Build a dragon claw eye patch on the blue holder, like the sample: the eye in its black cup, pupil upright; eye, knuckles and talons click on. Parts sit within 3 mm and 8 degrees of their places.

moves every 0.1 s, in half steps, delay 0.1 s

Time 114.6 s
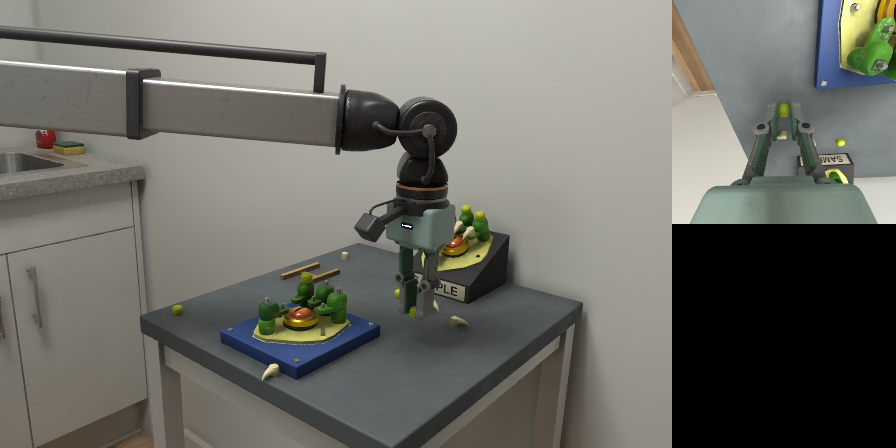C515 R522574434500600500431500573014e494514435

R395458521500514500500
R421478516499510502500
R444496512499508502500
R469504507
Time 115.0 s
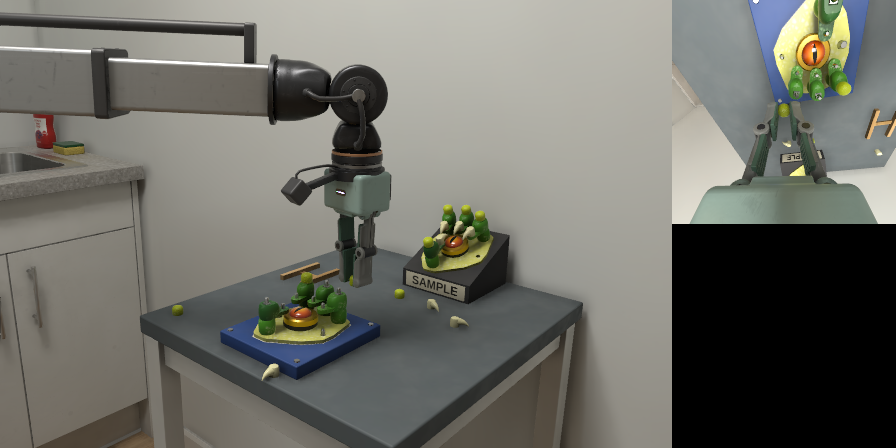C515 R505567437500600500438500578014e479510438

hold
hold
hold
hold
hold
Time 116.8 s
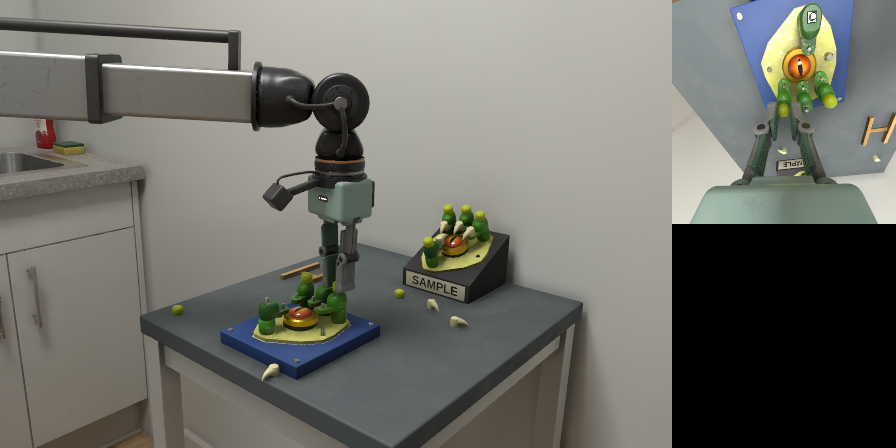C515 R503570438500600499439501579014e477512439

R500506500
R500510500
R500514500
R500518500
R500522500
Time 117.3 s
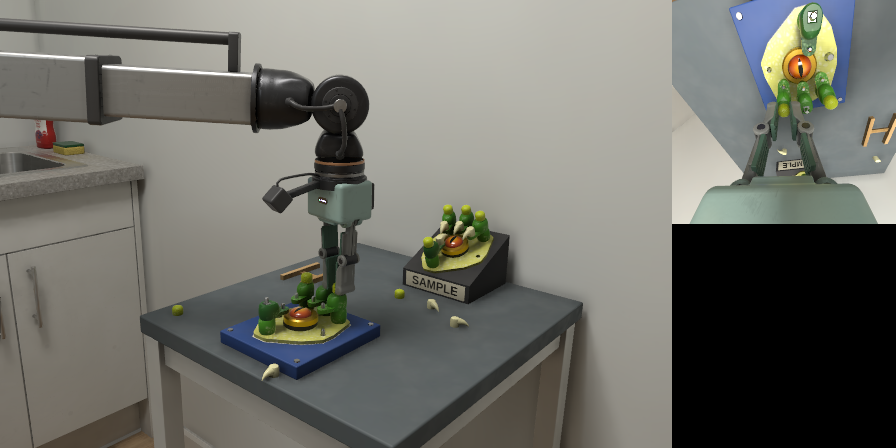C515 R502571438501600499439501579014e477513439

R500526500500500500500
R500528500
hold
hold
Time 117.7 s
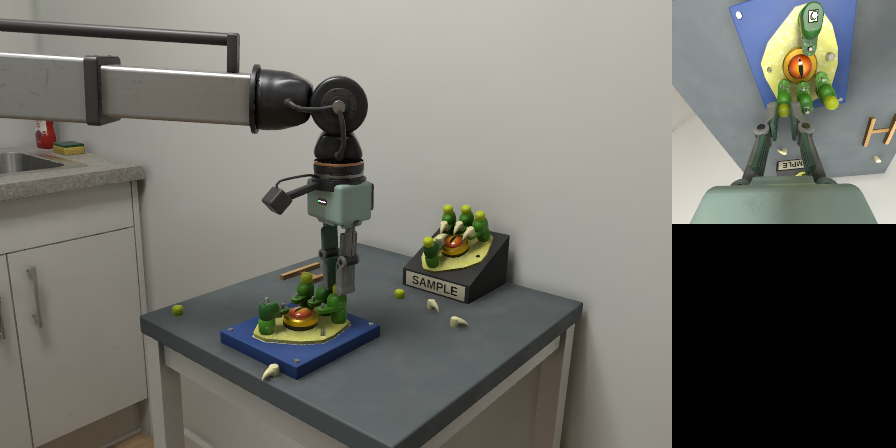C515 R503571438501600499439502579014e477513439

R500512500
R500502500
R500498500
R500498500500500500510
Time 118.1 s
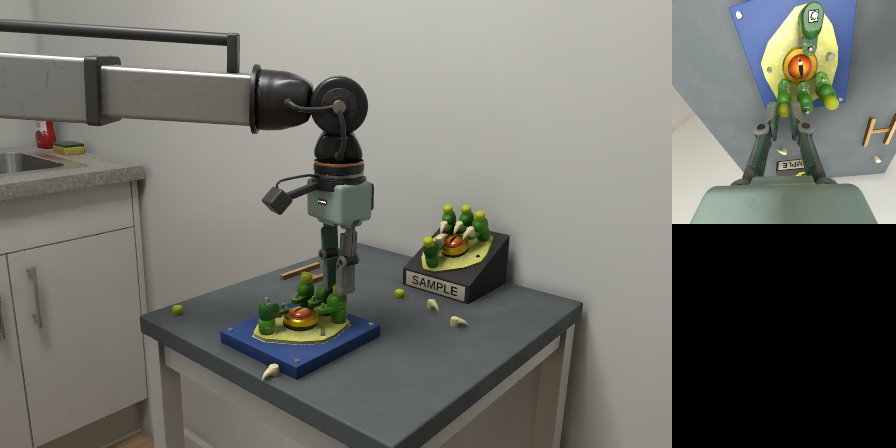C515 R503571438501600499439501579014e477513439

R500498500500500500506
hold
hold
R500494500
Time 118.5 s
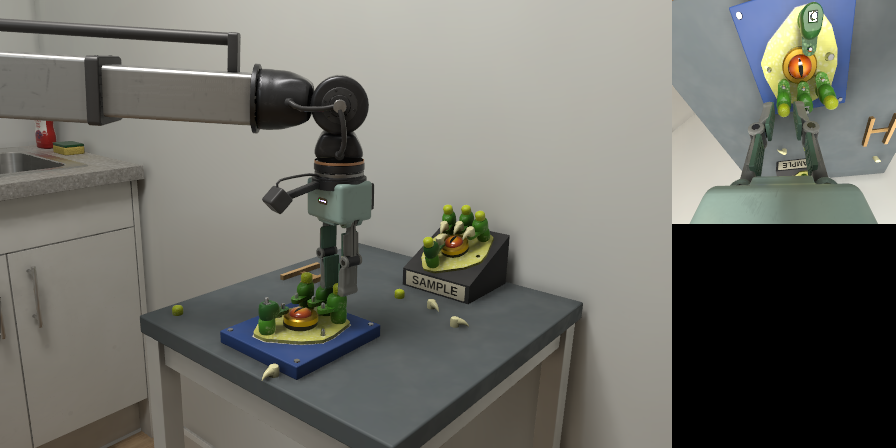C515 R503571438501600499439501579020e477513439

R503468503502498501500
R511446515502492501500
R535460552502470501500
R563498593500448500504
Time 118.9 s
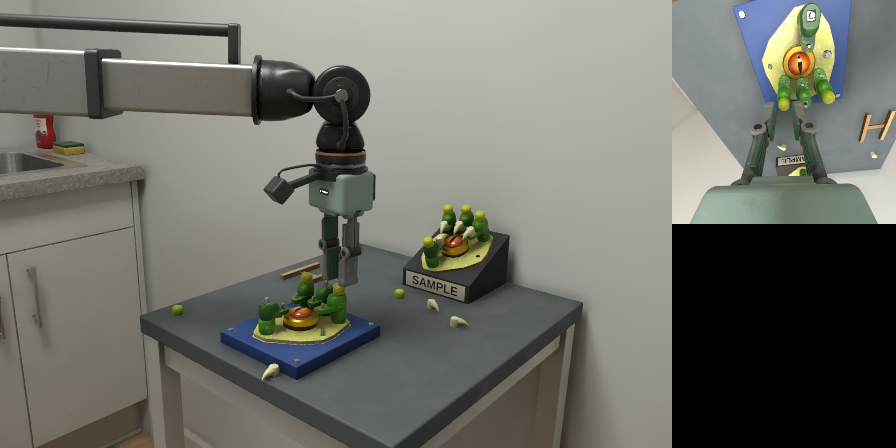C515 R504565439500600500436500577020e479507441

R582534620500434500500
R587554628500430500506
R583560622500432500500
R575562611500438500500
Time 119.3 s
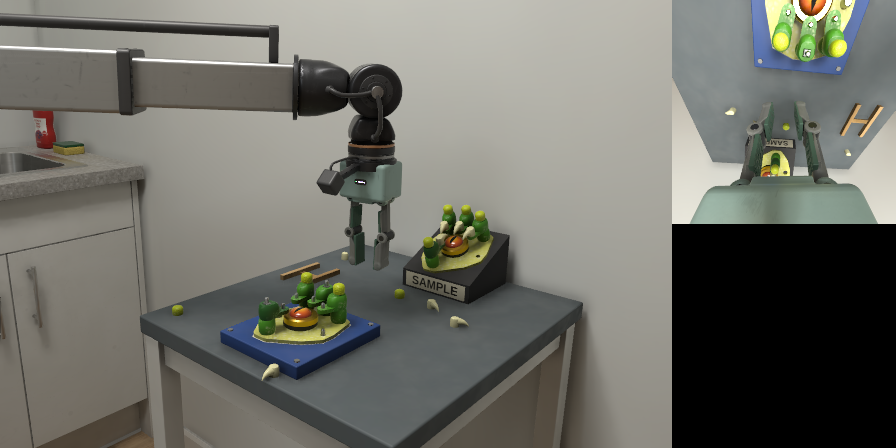C515 R517570459500600500412500548026e494514459

R559558585500454500500
R540552558502468501500
R521534530
R508516514
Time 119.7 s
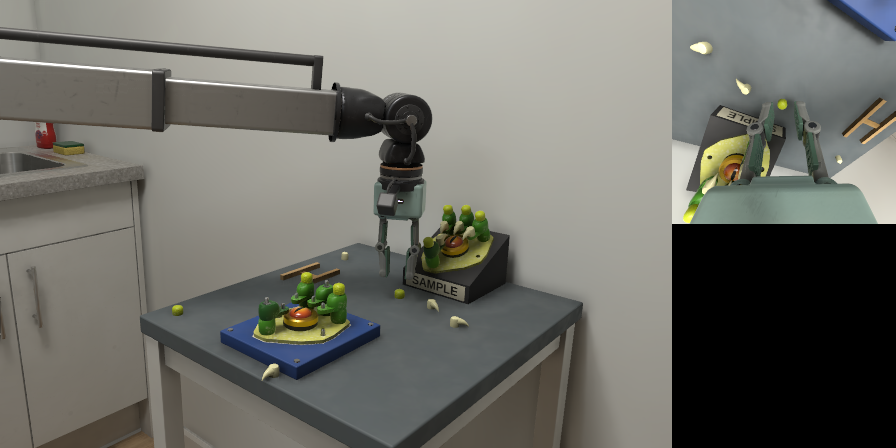C515 R527580473500600500403500523026e503522470

R501504503
hold
hold
hold
hold
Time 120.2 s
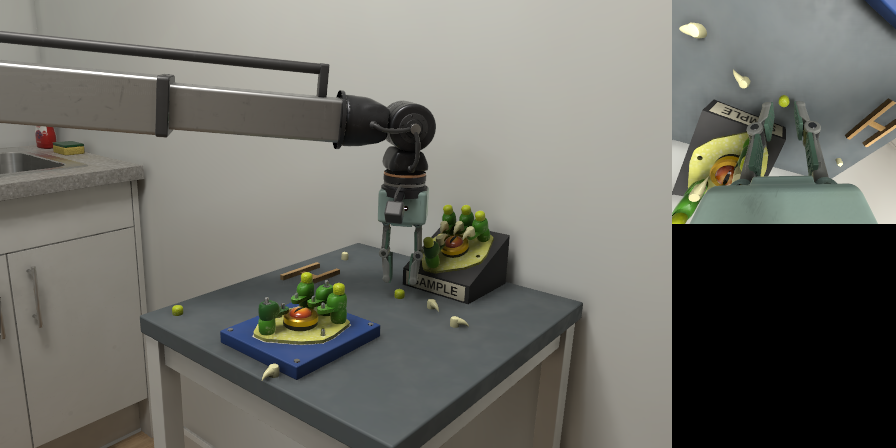C515 R527581474500600500402500521026e503522470

R500514500
R500526500
R500534500
R500532500
R500522500
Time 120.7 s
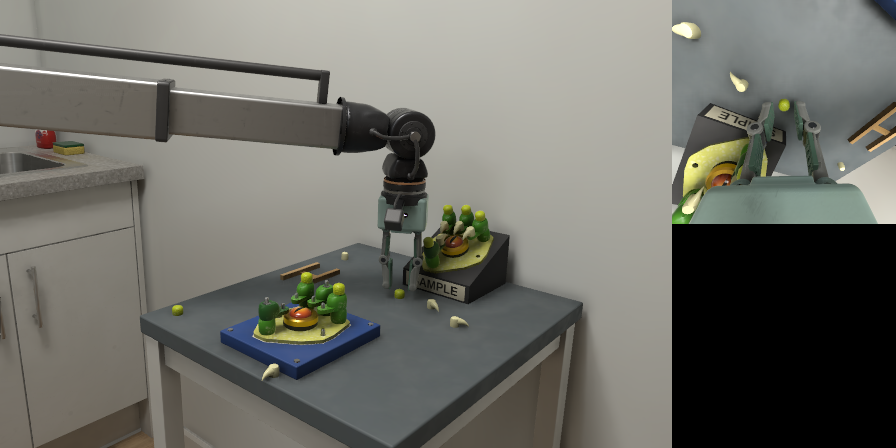C515 R527585474500600500402500522026e503526470

R500510500
hold
R500500500498500499481
hold
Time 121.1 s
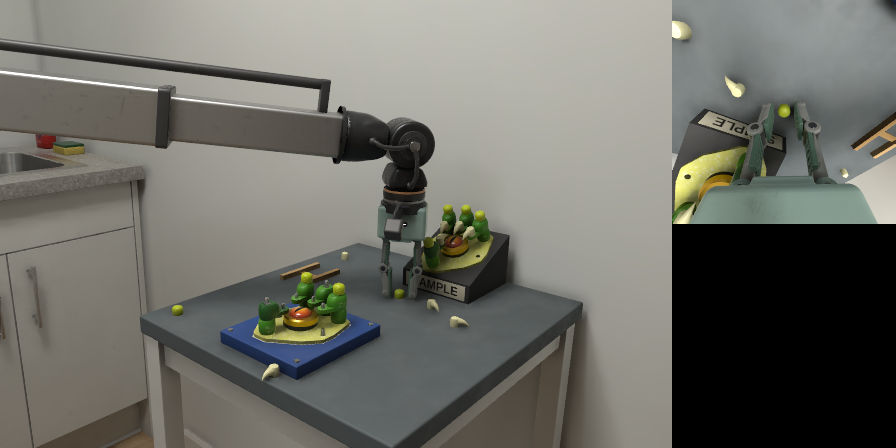C515 R527587474500600500402500522026e503527470

hold
hold
hold
hold
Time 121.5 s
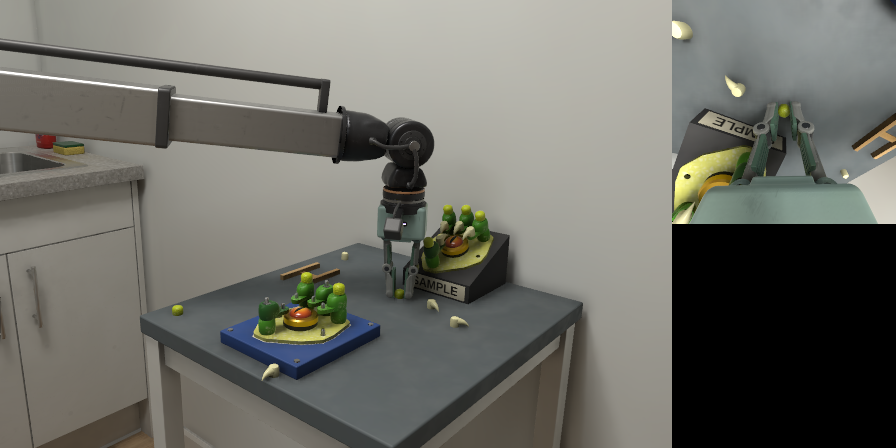C515 R527587474500600499402500522014e503528471

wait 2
R489478489502492501500
R474454473502482501500
R447436447500464500500
R426432426500450500500
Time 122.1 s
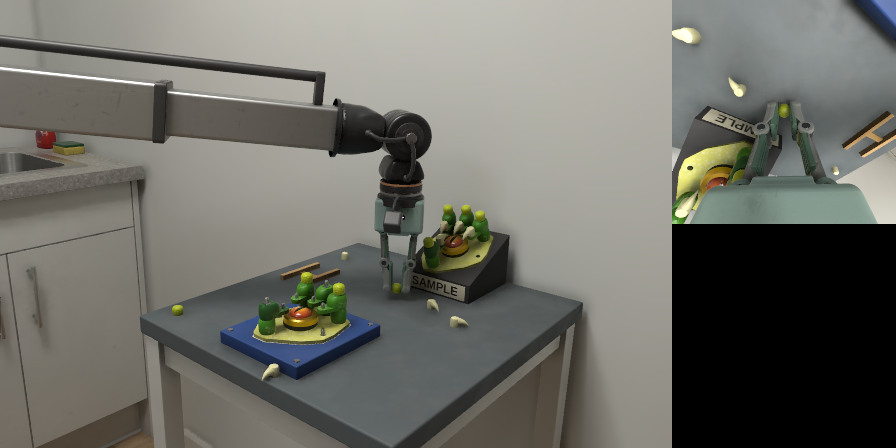C515 R524581470500600500401500512014e499522467

R411436410500438500500
R407438404500434500500
R410446407500436500500
R419458417500442500500
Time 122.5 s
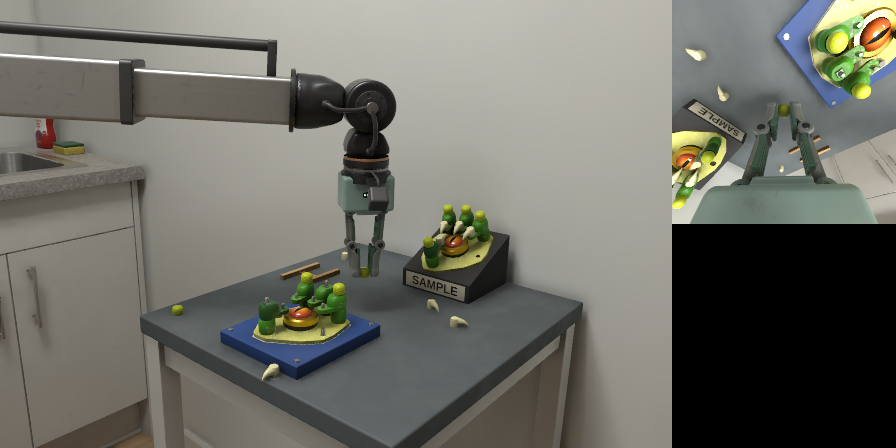C515 R508570454501600500403501475014e483512452

R435476434499456502500
R454496452499468502500
R475506475
R489506489498492499500
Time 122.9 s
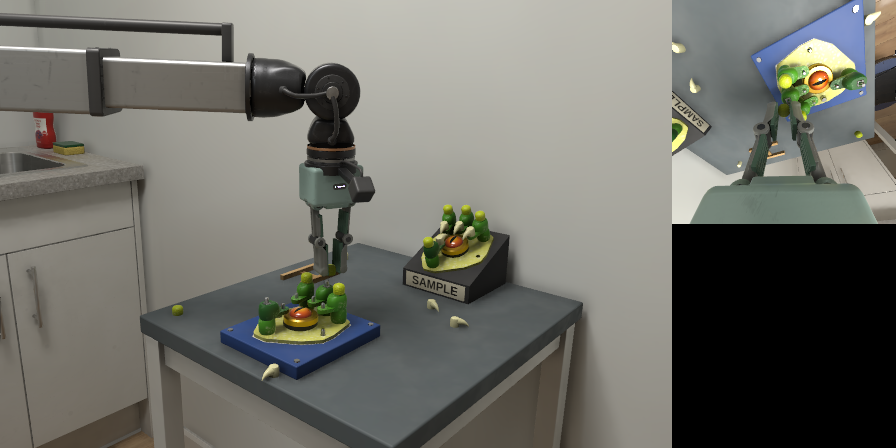C515 R499568445500600500411500454014e474510444

hold
hold
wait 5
R500502500
R500506500501500498500
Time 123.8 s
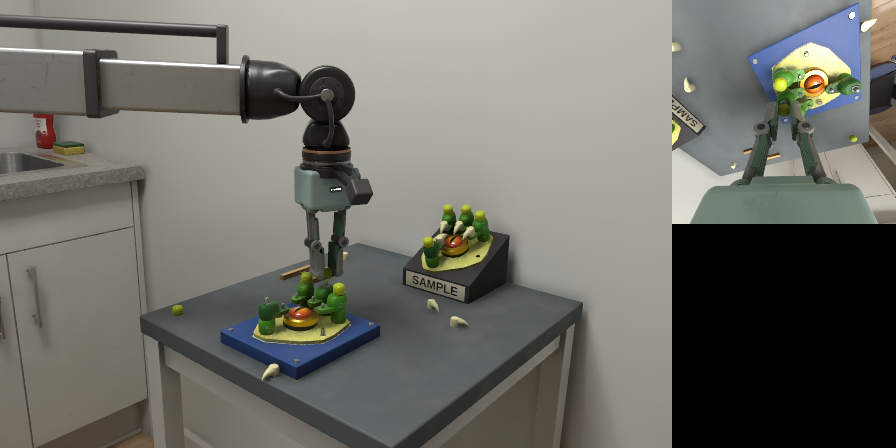C515 R498568445500600500411500454014e473510444

R500510500
R500512500
R500512500
hold
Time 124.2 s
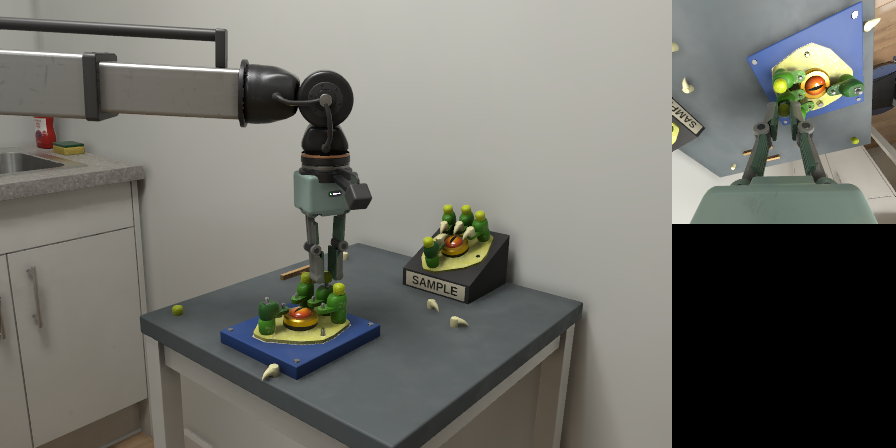C515 R498570445501600500411501454014e473512444

hold
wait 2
R500504500
R500510500
R500514500
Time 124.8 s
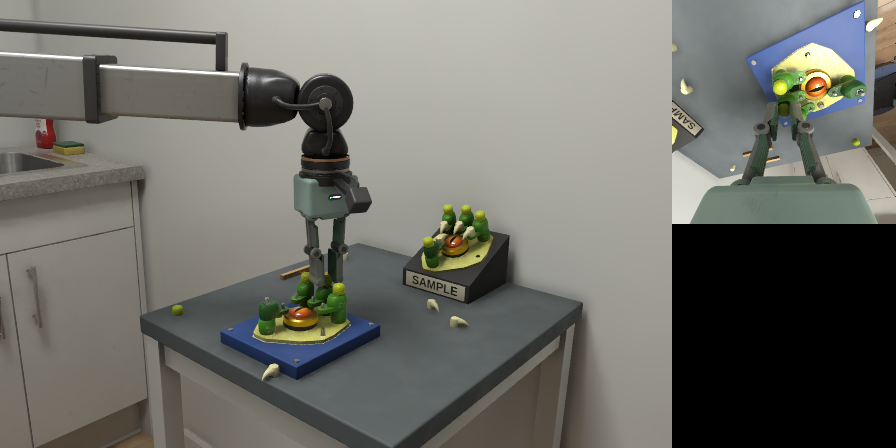C515 R498571445501600500411501454014e473513444

R500518500
R500522500
R500526500500500500500
R500526500
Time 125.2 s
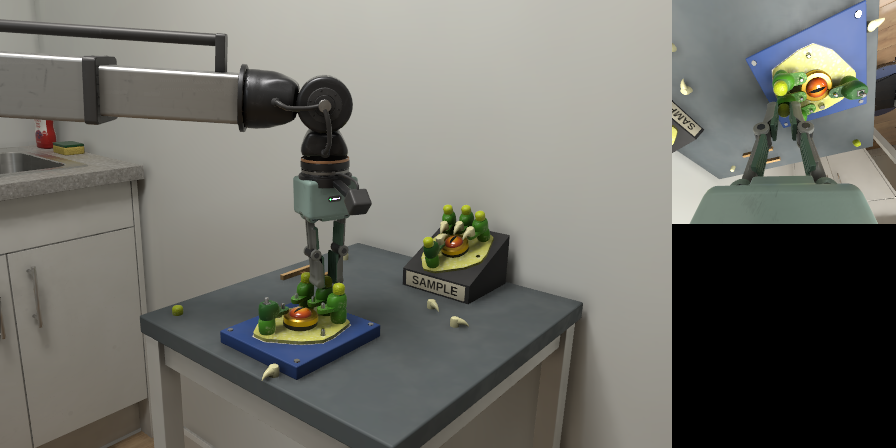C515 R498571445502600500411502454014e473513444

hold
hold
R500512500
R500502500
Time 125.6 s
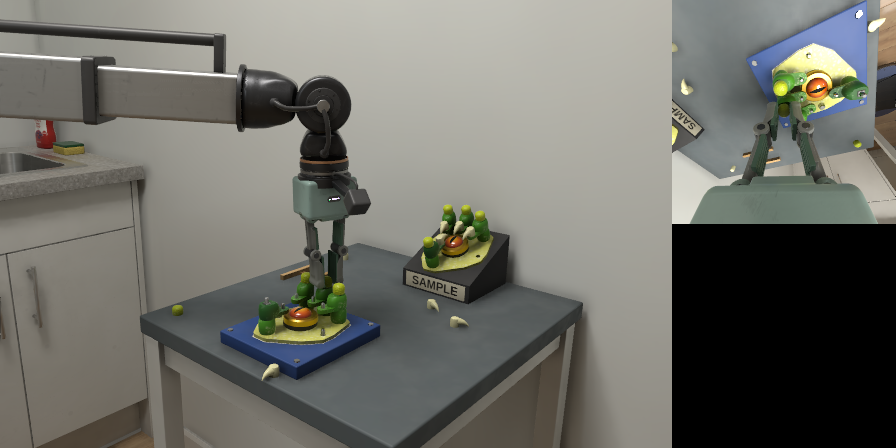C515 R498571445502600500411502454014e473513444

R500498500
R500498500500500500510
R500498500500500500506
hold
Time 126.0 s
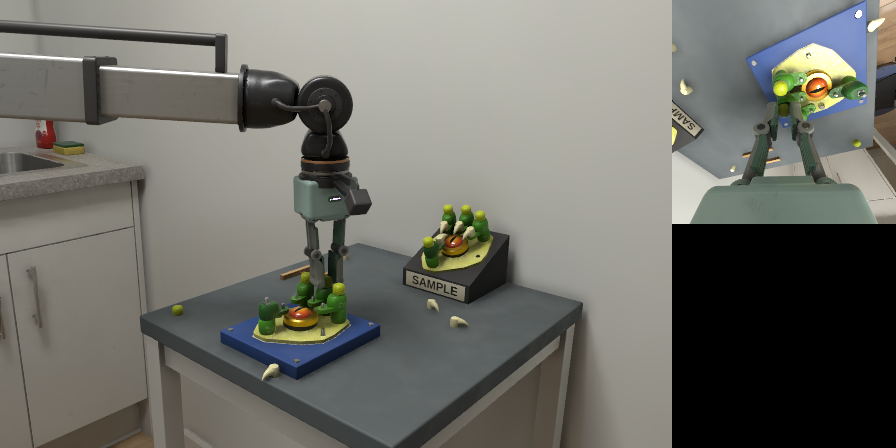C515 R498571445502600500411502454022e473513444

hold
R500496500
R496472500499500502500
R484450502
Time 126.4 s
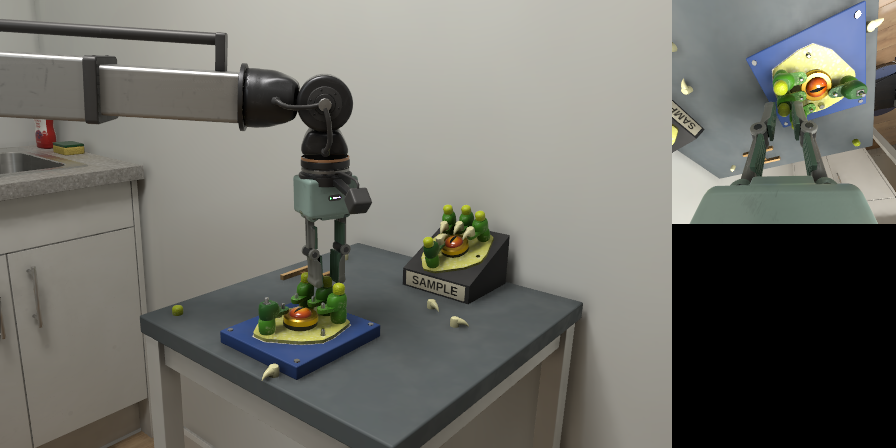C515 R498570445501600500411501454021e473512444

R441458514501500503500
R393486523501500503503
R360516529
R348534531500500500505
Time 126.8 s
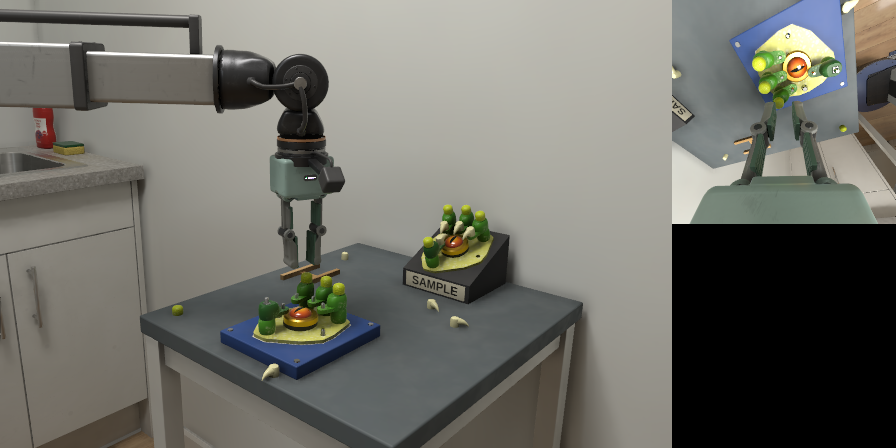C515 R484566448500600500411500453024e459508447

R348544533
R348548533
R357546530
R374548526
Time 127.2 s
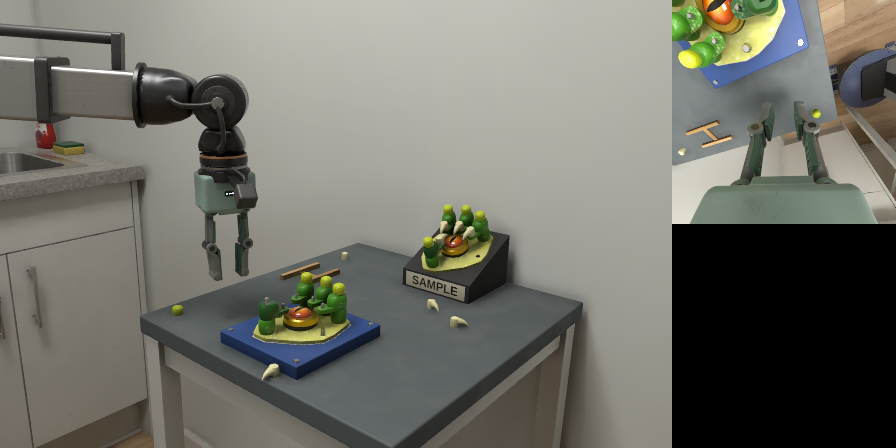C515 R458573453501600500411501454026e433515451

R406546521
R437542514
R467528507
hold
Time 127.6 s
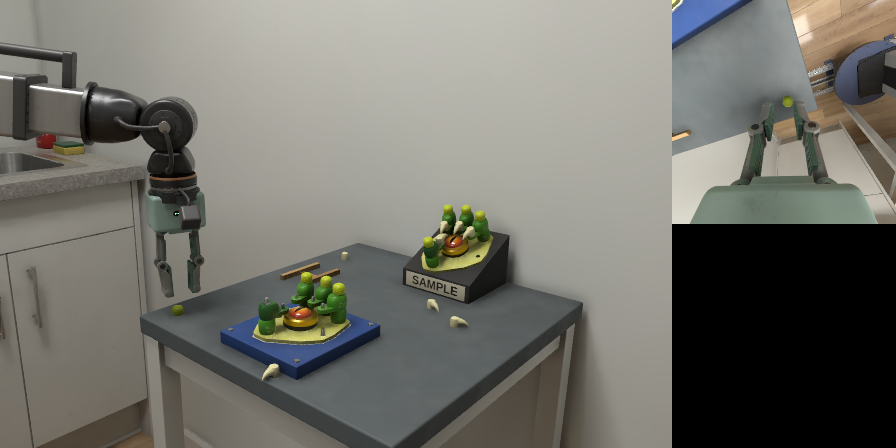C515 R444581456501600500411501454026e420520453

hold
hold
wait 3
R500514500
R500528500
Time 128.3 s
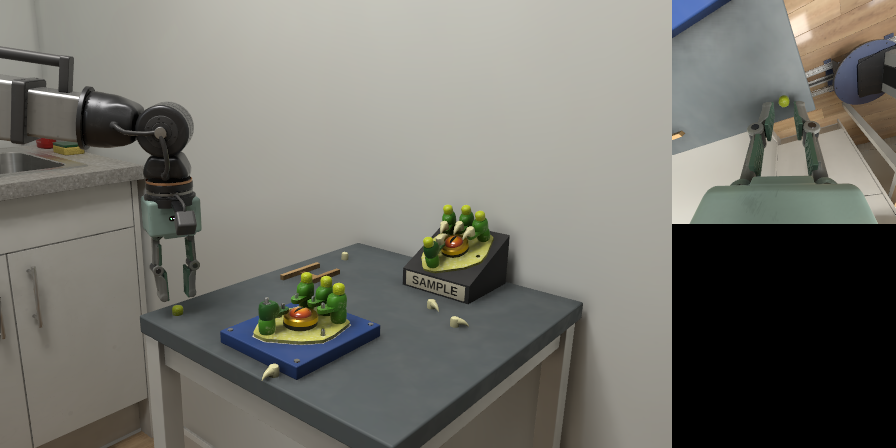C515 R444582456500600500411500453026e419521453

R500534500
R500532500
R500520500
R500510500
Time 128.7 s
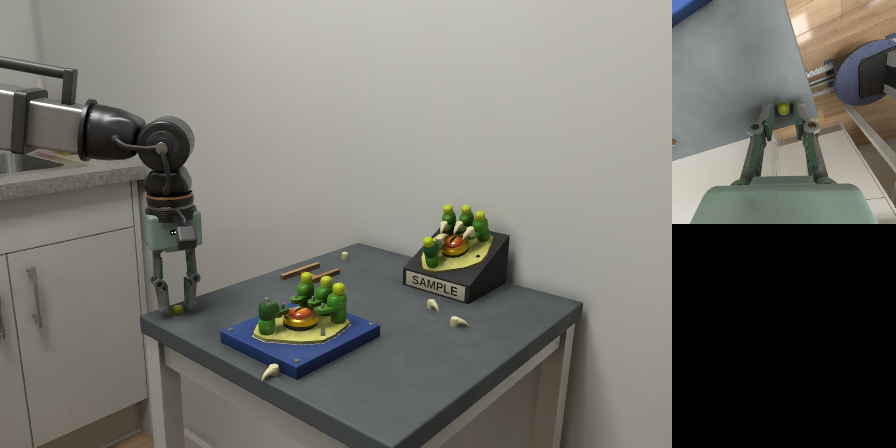C515 R444587456500600500411500453026e420525453

hold
hold
R500500500500500500482
hold
hold
